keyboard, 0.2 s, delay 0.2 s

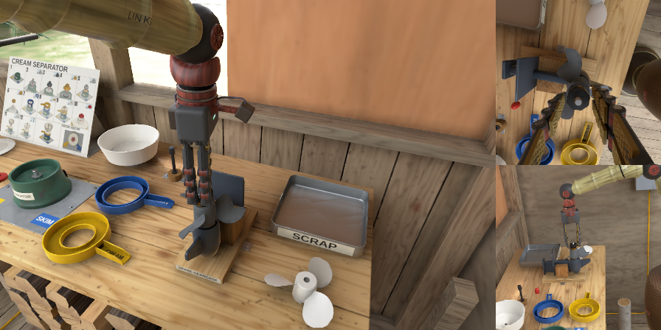R -78 365 472, -1 100 0, -12 0 -99, 45. Camera 579, 1 55 83, 100 -3 0

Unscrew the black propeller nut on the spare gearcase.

> r1 e23
